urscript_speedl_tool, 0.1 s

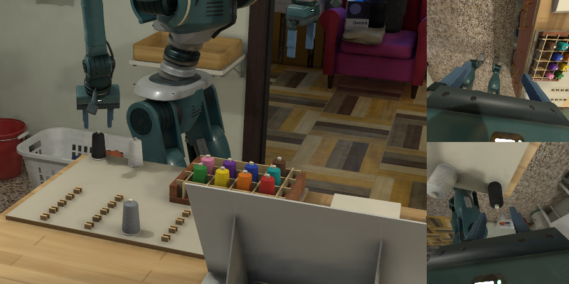R -292 655 1815, -9 90 43, -98 0 -20, 51. L 249 448 1880, 0 100 0, -51 0 -86, 110. Base. Camera 772, 1 36 93, 100 -3 0

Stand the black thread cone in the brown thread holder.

speedl(in_tool([0.020, 0.000, 0.058, 0.00, 0.00, 0.00]), a=5) # right
rq_move(137) # right
speedl(in_tool([0.000, 0.000, 0.000, 0.00, 0.00, 0.00]), a=5) # left
rq_move(0) # left
set_base([0.000, 0.000, 0.00])
